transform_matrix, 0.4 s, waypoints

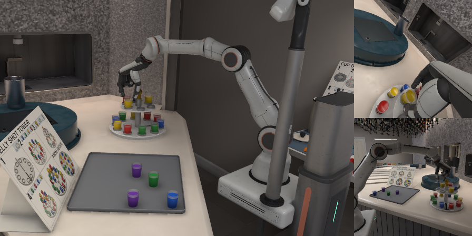R 788 211 207, 0 0 -100, 95 30 0, 30, tips 21 31 176, 21 102 178, 9 63 98, -14 58 87, -31 57 79. Camera -687 1247 719, 69 -64 -33, -66 -74 6
matrix: -0.298 0.955 0.001 0.788 0.955 0.298 -0.003 0.211 -0.003 0.000 -1.000 0.207; gripper: 0.030; thumb: 0.021 0.031 0.176; index: 0.021 0.102 0.178; middle: 0.009 0.063 0.098; ring: -0.014 0.058 0.087; little: -0.031 0.057 0.079

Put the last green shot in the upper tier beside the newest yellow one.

matrix: -0.678 0.735 -0.004 0.645 0.735 0.678 0.001 0.278 0.004 -0.003 -1.000 0.199; thumb: 0.021 0.031 0.177; middle: 0.009 0.062 0.105; ring: -0.014 0.058 0.093; little: -0.030 0.056 0.084
